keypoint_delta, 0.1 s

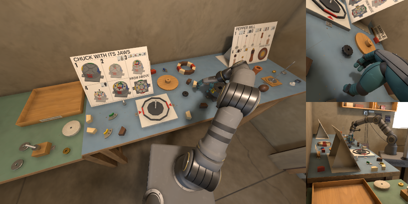R 329 515 478, -1 100 -1, -89 0 46, 45, tips 13 11 104, 18 68 105, 3 68 105. Base. Camera 1430, 0 81 59, 100 0 0

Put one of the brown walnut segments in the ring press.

R521457482496501486503501514t500500500i500500500m500500500
